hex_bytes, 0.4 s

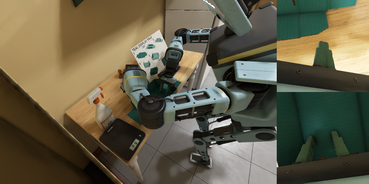R 106 641 639, -28 91 -31, -75 0 67, 40. L -134 582 579, -25 97 6, -84 -18 -51, 0. Base. Camera 658, -8 69 72, 99 12 0

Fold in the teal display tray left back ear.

800800800800800800A33A6B7269A793A9367AFFFF800800800
